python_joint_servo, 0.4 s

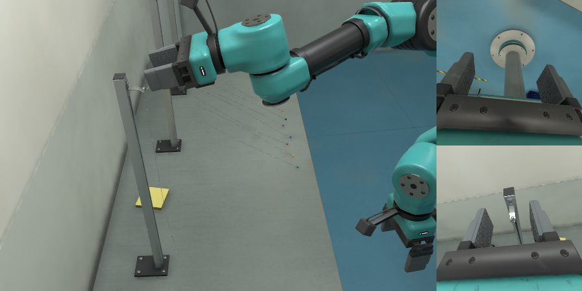R joints -22 56 47 -94 35 81, 941 -45 540, 96 -17 -22, -17 -98 0, 56. L joints -19 30 124 -32 37 47, 512 138 181, 0 0 -100, 0 -100 0, 94. Camera 930 704 942, -9 -78 -62, -98 16 -6
right.servo_j([-0.377, 0.983, 0.825, -1.643, 0.611, 1.421])
right.gripper.move(0.056)
left.servo_j([-0.335, 0.517, 2.169, -0.559, 0.653, 0.816])
left.gripper.move(0.094)

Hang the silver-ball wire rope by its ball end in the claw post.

right.servo_j([-0.453, 0.809, 1.067, -1.489, 0.708, 1.357])
right.gripper.move(0.094)
